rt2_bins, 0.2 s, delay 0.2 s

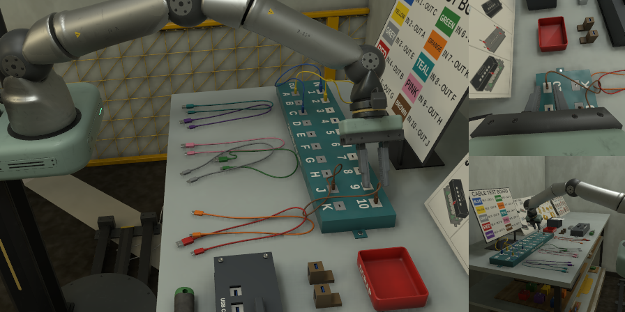R 727 -292 74, 0 -57 -82, -100 0 0, 25. Camera 432 -1041 656, 3 83 -55, 100 -7 -5

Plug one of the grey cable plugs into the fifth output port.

0 109 140 147 142 156 147 198
